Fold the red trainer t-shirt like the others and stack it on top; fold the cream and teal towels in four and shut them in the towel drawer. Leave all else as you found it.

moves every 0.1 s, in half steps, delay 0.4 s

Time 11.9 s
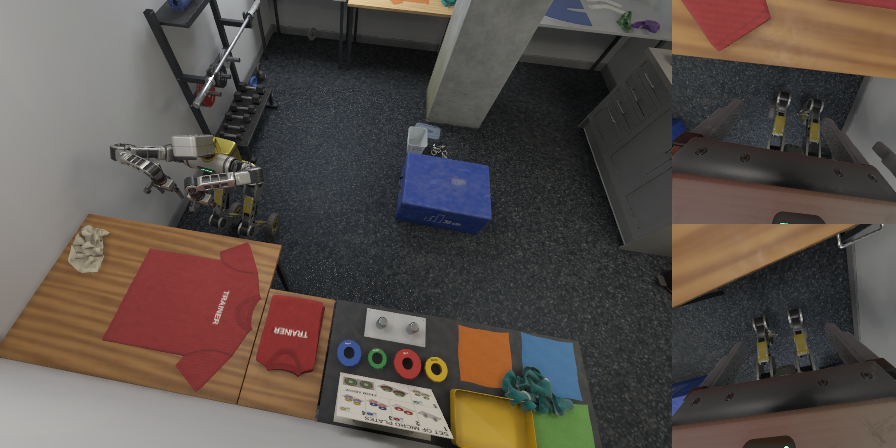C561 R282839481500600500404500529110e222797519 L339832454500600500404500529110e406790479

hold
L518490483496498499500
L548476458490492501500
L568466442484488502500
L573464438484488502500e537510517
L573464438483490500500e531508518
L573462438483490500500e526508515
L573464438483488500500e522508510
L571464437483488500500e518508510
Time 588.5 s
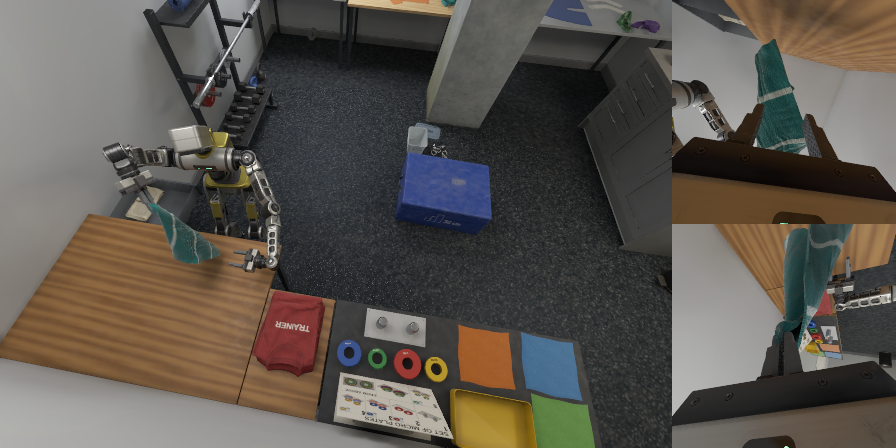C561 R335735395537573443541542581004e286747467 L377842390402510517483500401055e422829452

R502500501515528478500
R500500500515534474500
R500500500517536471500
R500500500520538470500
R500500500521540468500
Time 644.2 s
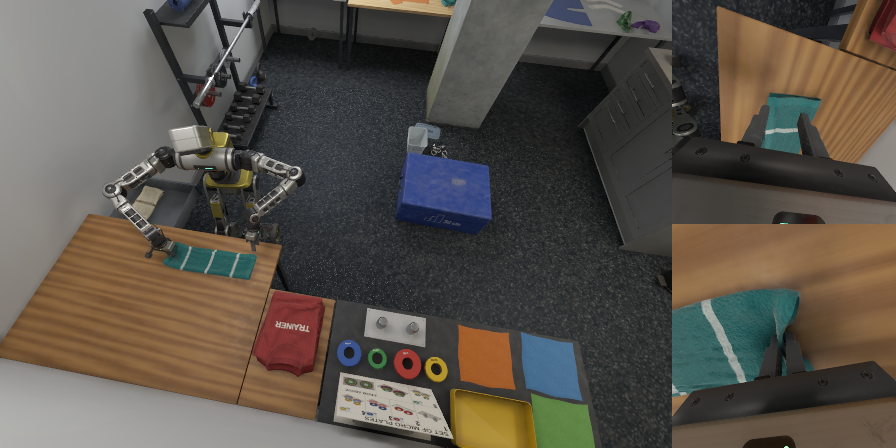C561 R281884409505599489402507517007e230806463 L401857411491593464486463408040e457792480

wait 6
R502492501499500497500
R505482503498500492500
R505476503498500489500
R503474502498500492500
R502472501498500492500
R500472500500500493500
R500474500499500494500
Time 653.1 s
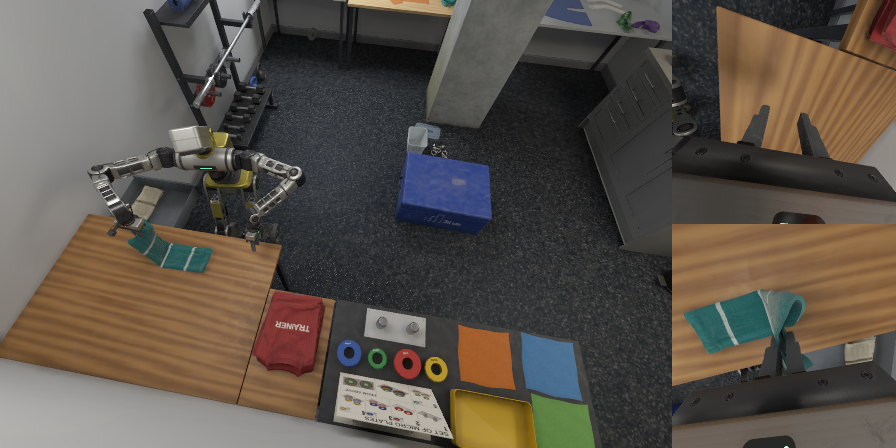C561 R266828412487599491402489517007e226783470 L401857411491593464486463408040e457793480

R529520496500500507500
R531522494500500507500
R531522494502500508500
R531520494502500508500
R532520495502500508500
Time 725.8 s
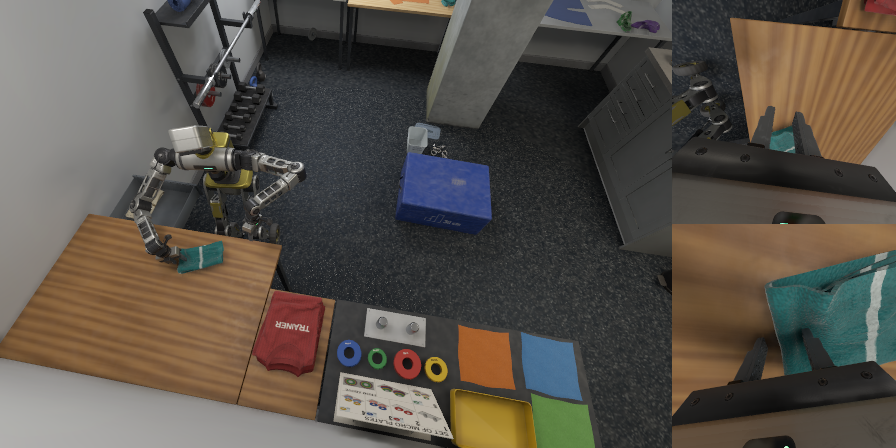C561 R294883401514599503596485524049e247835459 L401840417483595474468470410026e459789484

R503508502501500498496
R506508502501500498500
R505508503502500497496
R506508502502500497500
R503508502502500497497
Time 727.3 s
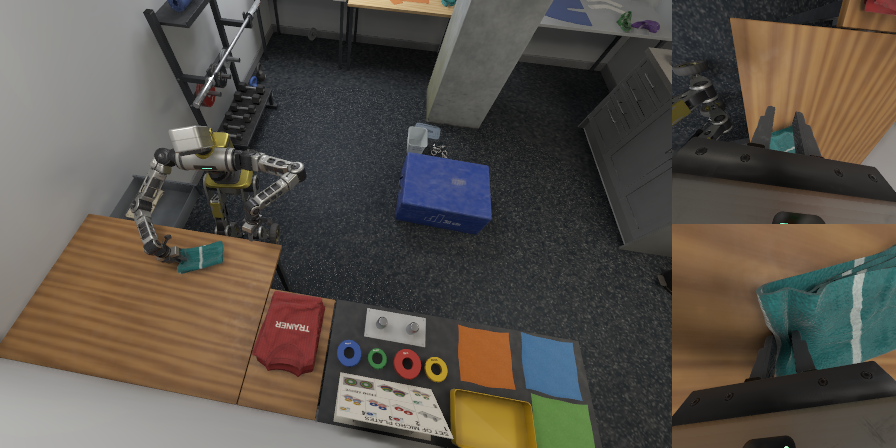C561 R297883402526596506593473523019e247837460 L401840417483595474468470410026e459789484

R505506503500498500494
R502508504502498501495
R502508504502500501495
R502510504502500501495
hold
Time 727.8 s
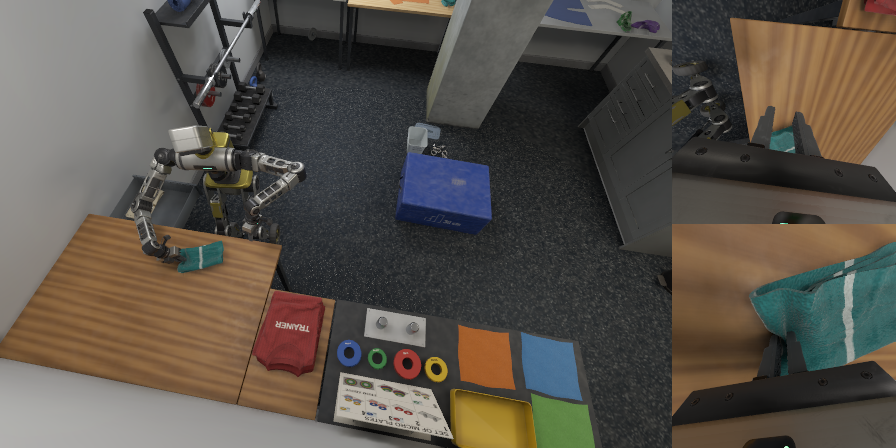C561 R299882402531595507592468523010e247837461 L401840417483595474468470410026e459789484

hold
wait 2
R503494502
R505488503501500503500
R507484504
R507478504501498503500
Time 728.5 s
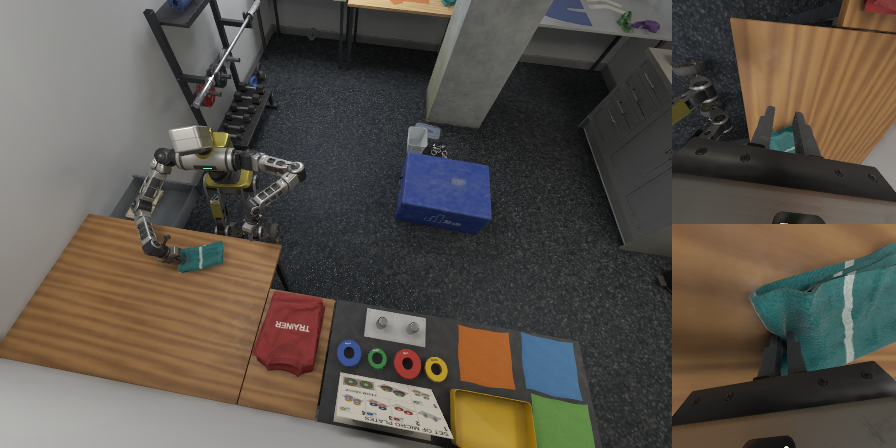C561 R299882402531595507592469523009e247837460 L401840417483595474468470410026e459789484

R508468503
R509464501
R508462503
R508460503501500498500
R509460501
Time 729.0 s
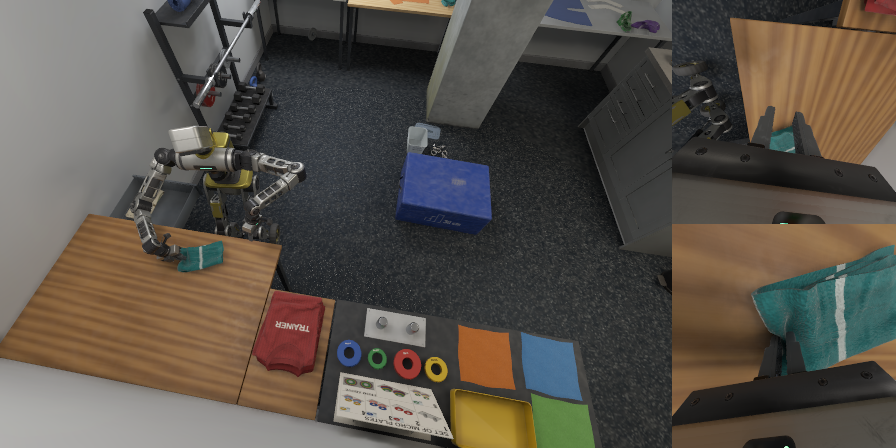C561 R300879403529595508593470523008e247836460 L401840417483595474468470410026e459789484

R509460501499500497500
R509460501
R508462503501500498500
R512464503
R513466502499500502500e502478489
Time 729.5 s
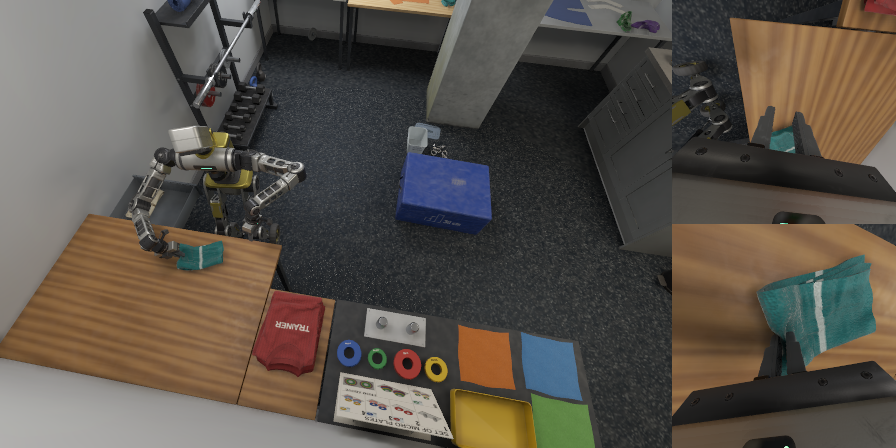C561 R302867403529595508592470523008e248832457 L401840417483595474468470410026e459789484

R513468502e498470489
R514470504501500503500e501470488
R514470504
R515470503499500502500e505476489
R515470503e502470489
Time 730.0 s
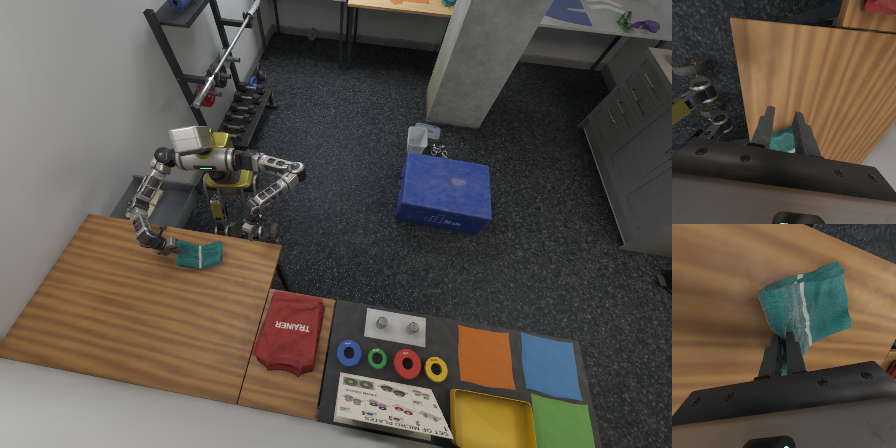C561 R305858404529595508592470523008e248828455 L401840417483595474468470410026e459789484

R514468504499500502500e504474491
R514468504e509480490
R517470504501500503500e515482488
R515470503e509472490
R515470503499500502500e507468490
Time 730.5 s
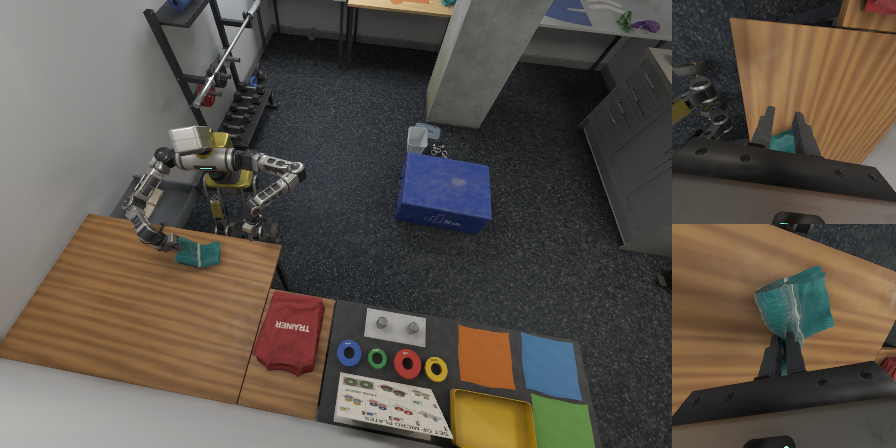C561 R309850405527596507593472523008e249820452 L401840417483595474468470410026e459789484

R517468504499500502500e508470491
R518468505499498502500e508466491
R517468504499498504500e506462494
R517468504e513466492
R517468504499500502500
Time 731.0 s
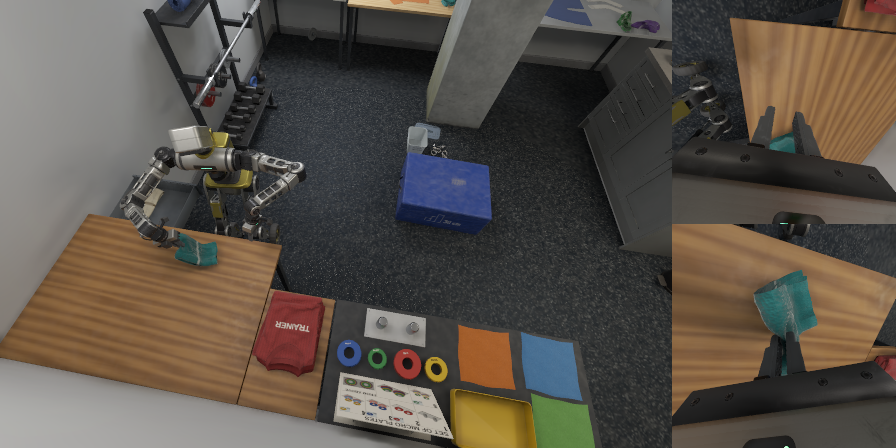C561 R313841406525596507594474523008e252812449 L401840417483595474468470410026e459789484

R517468504498500503500e514472493
R518466505e513462495 Le500498500
R518468505501500503500e515468496
R515472503501500503500e518478495
R514474500498502503500e518482495
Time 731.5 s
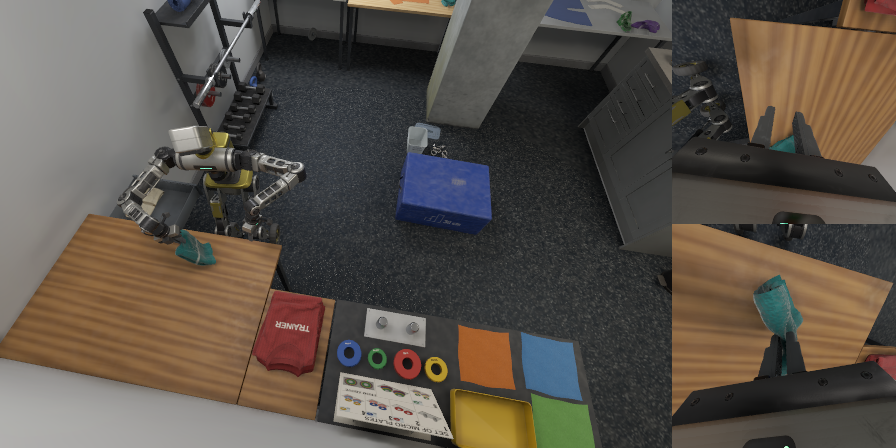C561 R318833407523597507594476524008e254805447 L401840417483595474468470410026e459789484

R513478495499510502500e514486497
R511486491498520499500e509488497
R509492487499526497500
R508492484498528496500
R508494481498528496500 L500500500
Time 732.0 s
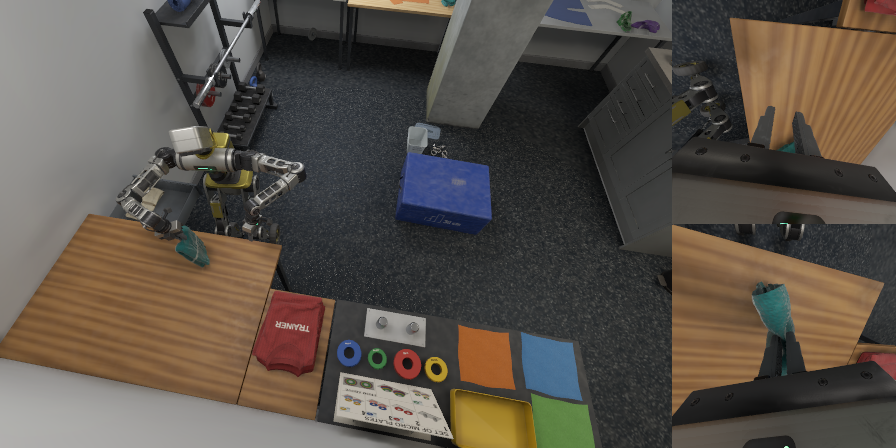C561 R323824408521598505595479523008e259797446 L401840417483595474468470410026e458789484

R507494483499526497500
R508494484499526497500
R508494484499528497500
R507494483499528497500
R507494483498526496500
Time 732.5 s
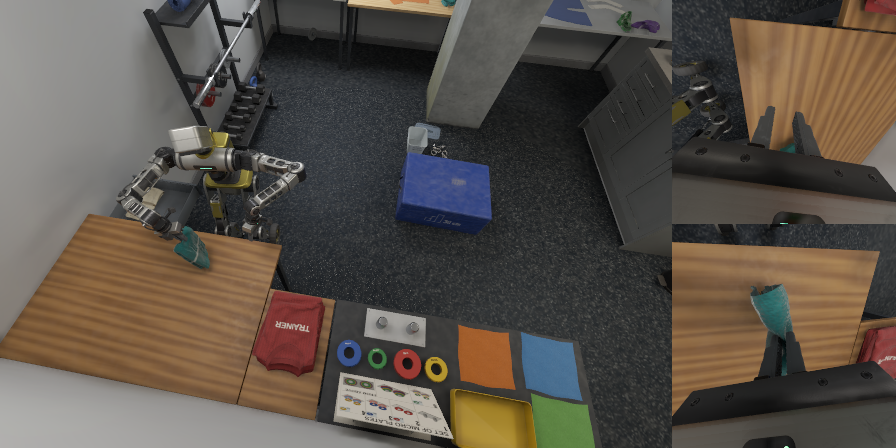C561 R325822404523597500597477502008e260796446 L401840417483595474468470410026e458789484

R507494483498526496500
R507494483499528497500
R507496483499528497500
R508498484498528496500
R508498484498528496500
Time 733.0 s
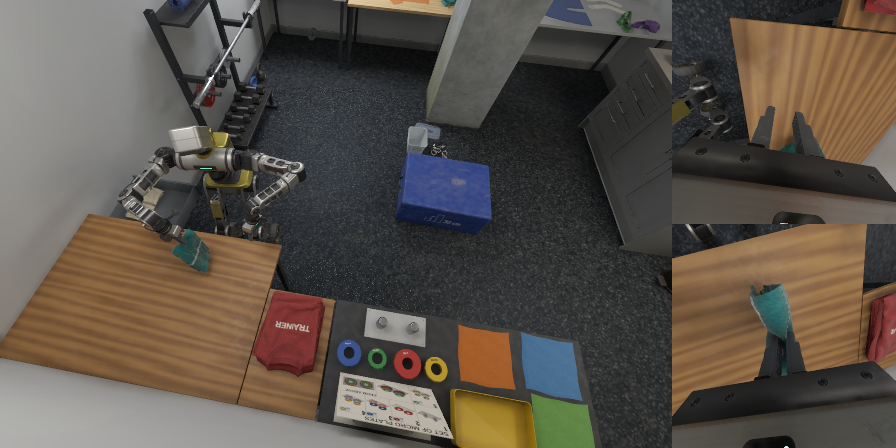C561 R327820399525596492594474477008e262795445 L401840417483595474468470410026e458789484

R506498484499526497500
R506498484499526497500
R507498483499528497500e507490500
R507496483499528497500
R507496483498526496500
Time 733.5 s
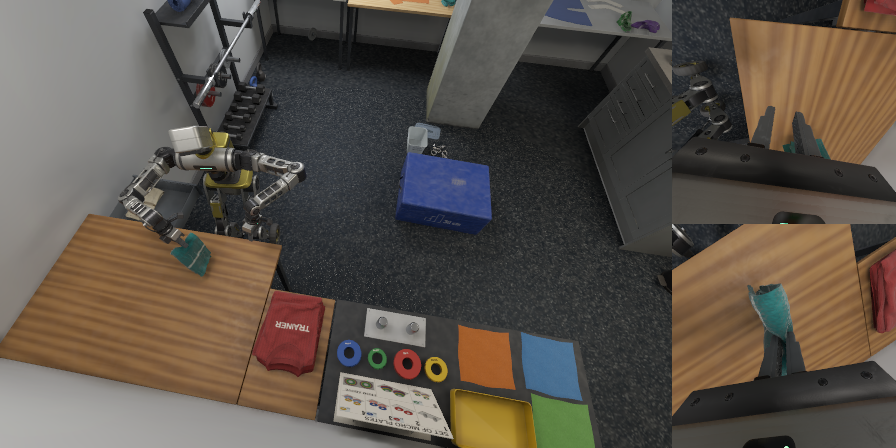C561 R329819394525596484584471454008e264795445 L401840417483595474468470410026e458789484

R507498483498526496500
R504498483501528496500
R506498484499528497500
R507498486499524497500
R504498491499516497500
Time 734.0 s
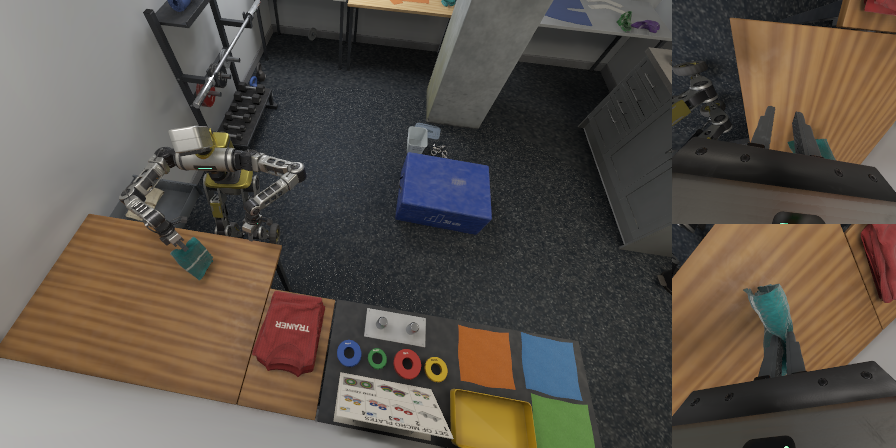C561 R331819390523595478571468438008e266793445 L401840417483595474468470410026e458789484

hold
hold
hold
hold
hold
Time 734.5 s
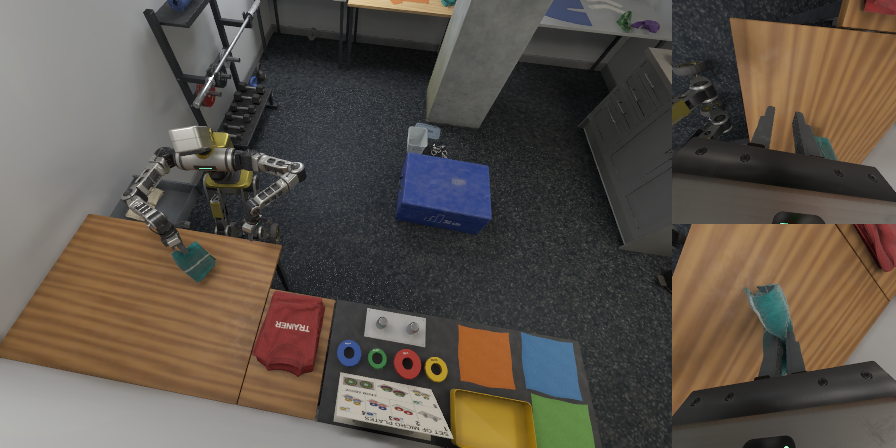C561 R332819386520594473555466424008e269792444 L401840417483595474468470410026e458789484

hold
hold
hold
hold
hold
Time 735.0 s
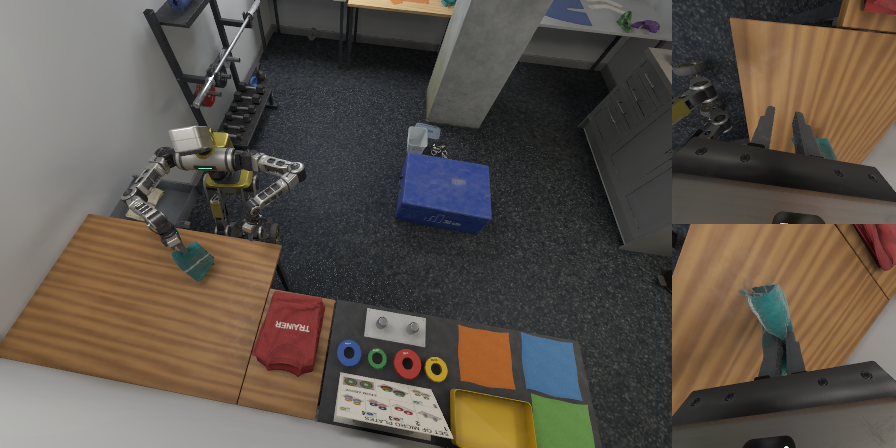C561 R332819386521594473556466424008e268792444 L401840417483595474468470410026e458789484

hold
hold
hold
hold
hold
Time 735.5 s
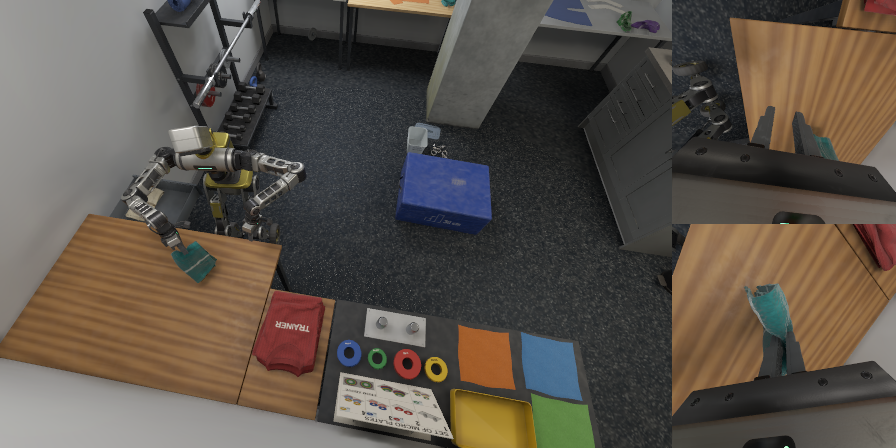C561 R332819386521594473556466424008e268792444 L401840417483595474468470410026e458789484

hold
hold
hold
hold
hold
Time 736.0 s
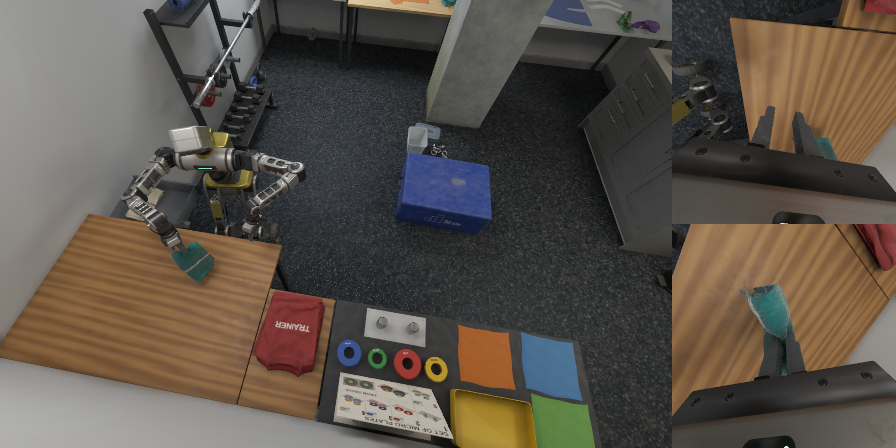C561 R332819386521594473556466424008e268792444 L401840417483595474468470410026e458789484

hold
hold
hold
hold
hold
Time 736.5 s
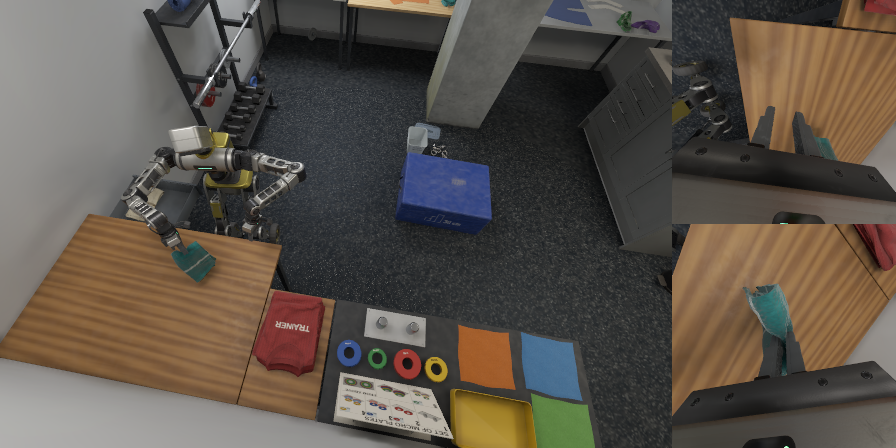C561 R332819386521594473556466424008e268792444 L401840417483595474468470410026e458789484

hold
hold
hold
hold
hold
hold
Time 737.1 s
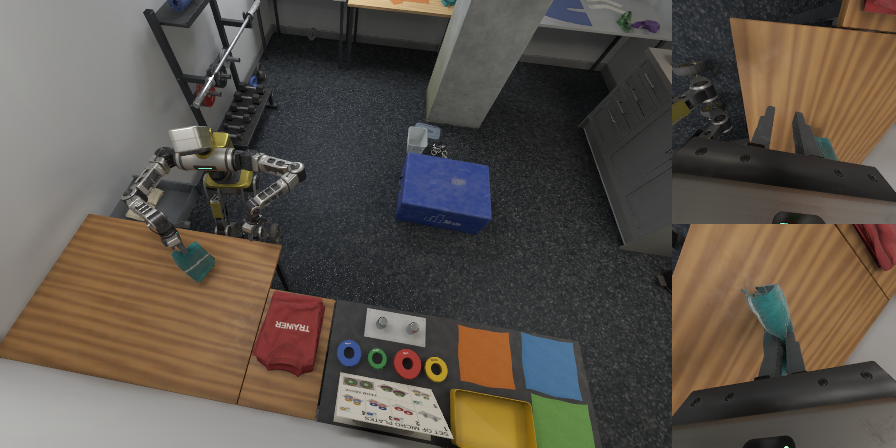C561 R332819386521594473556466424008e268792444 L401840417483595474468470410026e458789484

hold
B499500500
B493500497
B481500493
B466500488
B454501484
B445501481
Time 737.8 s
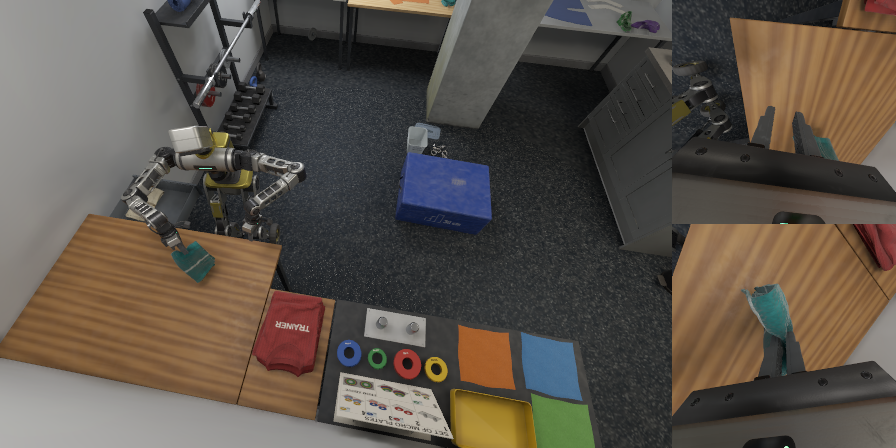C561 R331819387520594473555466424008e268792445 L400840417483595475468470410026e458789485

B440501479
B439501479
B441501479
B447501481
B456501484
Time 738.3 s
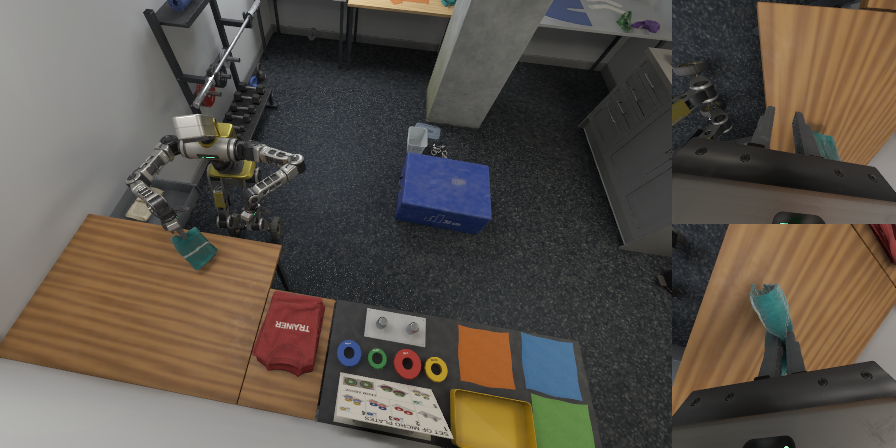C561 R324819413519594472551466421008e265792475 L395840439481595476462470412026e457789503

B467501488
B480500493
B493500496
B500500491
B502500480
